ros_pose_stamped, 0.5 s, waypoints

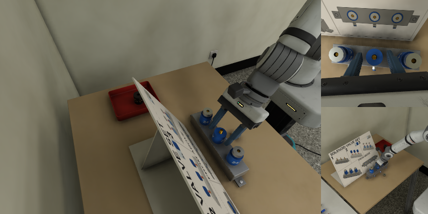R 577 139 71, 46 6 -88, 13 -99 0, 52. Base. Camera 854 316 514, -28 -58 -76, -90 43 1
pose: {position: {x: 0.5775, y: 0.1388, z: 0.0712}, orientation: {x: -0.969, y: -0.062, z: -0.241, w: 0.014}}
gripper: {position: 0.0522}
base: {forward: 0.0000, left: 0.0000, turn_left: 0.000}

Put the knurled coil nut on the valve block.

pose: {position: {x: 0.5361, y: 0.1393, z: 0.0812}, orientation: {x: -0.990, y: -0.040, z: -0.135, w: 0.012}}
